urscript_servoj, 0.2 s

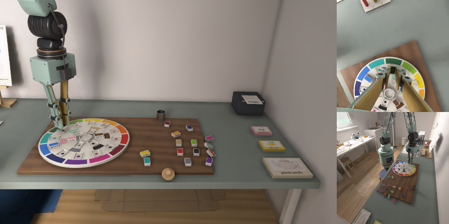R joints -14 26 132 0 22 95, 558 134 66, 0 0 -100, 98 17 0, 18. Torso joints 51. Base. Camera 68 -699 566, 72 53 -45, 61 -79 5
servoj([-0.2500, 0.4536, 2.2998, -0.0075, 0.3895, 1.6529])
rq_move(229)
set_torso([0.051])
set_base([0.000, 0.000, 0.0000])

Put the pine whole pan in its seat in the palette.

servoj([-0.2490, 0.4556, 2.2980, -0.0044, 0.3896, 1.6487])
rq_move(237)
set_base([0.000, 0.000, -0.0001])
